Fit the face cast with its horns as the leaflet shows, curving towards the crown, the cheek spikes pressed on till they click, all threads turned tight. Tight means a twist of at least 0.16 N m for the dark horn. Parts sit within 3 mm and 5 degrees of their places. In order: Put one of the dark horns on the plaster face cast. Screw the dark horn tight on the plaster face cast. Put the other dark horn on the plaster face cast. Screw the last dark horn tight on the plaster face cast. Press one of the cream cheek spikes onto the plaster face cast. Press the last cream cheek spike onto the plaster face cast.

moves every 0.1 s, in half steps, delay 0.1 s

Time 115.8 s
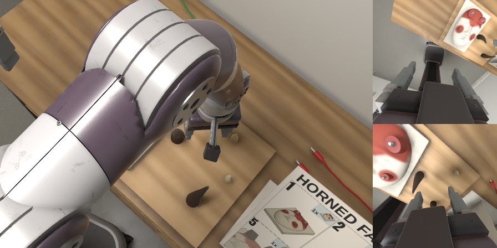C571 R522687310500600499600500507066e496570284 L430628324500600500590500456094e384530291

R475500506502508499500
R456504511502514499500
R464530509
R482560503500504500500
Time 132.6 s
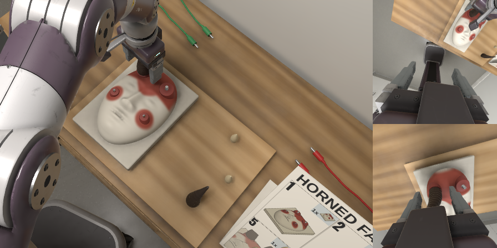C571 R488694353501600500582500443071e472586307 L430628325500600500590499456094e384530291

R499498498500392500500
R499496498500392500500
R499498498500392500500
R499498498500390500500
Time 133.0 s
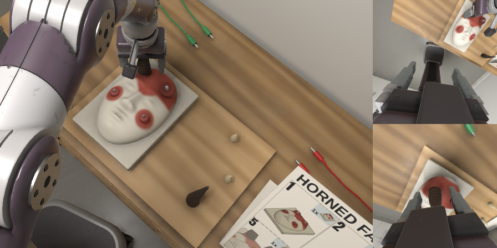C571 R488694353500600500598500518071e472586307 L430628325500600500590499456094e384530291

R498498497500392500500
R499496498500392500500
R499498498500392500500
R499498498500390500500
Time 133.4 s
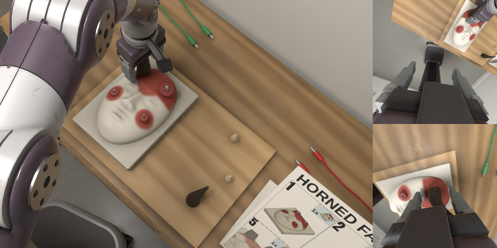C571 R488694353500600500556500583071e472586307 L430628325500600500590499456094e384530291

R499498498500392500500
R499496498501392502500
R499498498501392502500
R499498498500392500500
